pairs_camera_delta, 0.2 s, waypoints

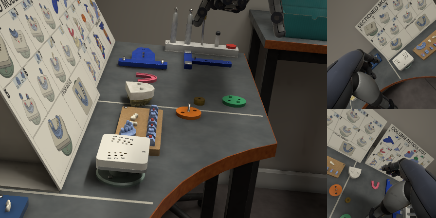R 114 -296 1146, -9 92 39, -98 -15 13, 96, tips 15 -12 123, 21 106 124, 4 106 125, -13 107 122, -28 104 102. L 106 -121 774, -9 92 39, 98 15 -13, 71, tips 15 12 123, 16 -105 124, 6 -43 79, -10 -39 71, -21 -38 66. Camera 472, 9 -92 -39

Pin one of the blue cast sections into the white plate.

R: position x=+0 y=+0 z=+0 | L: position x=+0 y=+0 z=+0 grip=-1 thumb thumb_x=+0 thumb_y=+0 thumb_z=+0 index index_x=+0 index_y=+1 index_z=+0 middle middle_x=+0 middle_y=+0 middle_z=-5 ring ring_x=+0 ring_y=-1 ring_z=-5 little little_x=+0 little_y=-1 little_z=-7
